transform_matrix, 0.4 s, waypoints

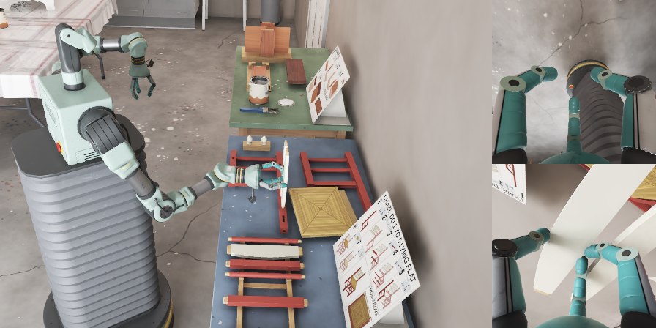R 662 -329 158, 81 -59 0, 59 81 1, 42, tips 0 -44 147, 10 19 140, -10 19 140. L 402 440 253, 0 0 -100, 86 -50 0, 53, tips 0 34 147, 30 -17 146, -30 -17 146. Base. Camera -293 -1542 1244, 45 70 -56, 85 -53 2
right matrix: 0.006 0.590 0.807 0.662 0.008 0.807 -0.590 -0.329 -1.000 0.010 0.000 0.158; gripper: 0.042; thumb: 0.000 -0.044 0.147; index: 0.010 0.019 0.140; middle: -0.010 0.019 0.140
left matrix: 0.503 0.864 -0.003 0.402 0.864 -0.503 0.003 0.440 0.001 -0.004 -1.000 0.253; gripper: 0.053; thumb: 0.000 0.034 0.147; index: 0.030 -0.017 0.146; middle: -0.030 -0.017 0.146
base: 0.000 0.000 0.000

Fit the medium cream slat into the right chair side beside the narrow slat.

right matrix: 0.006 0.590 0.808 0.663 0.008 0.808 -0.590 -0.329 -1.000 0.010 0.000 0.148; gripper: 0.028; thumb: 0.000 -0.006 0.133; index: -0.003 -0.002 0.129; middle: 0.003 -0.002 0.129
left matrix: 0.503 0.864 -0.002 0.402 0.864 -0.503 0.007 0.440 0.005 -0.005 -1.000 0.253; thumb: 0.000 0.035 0.147
base: 0.000 0.000 0.001
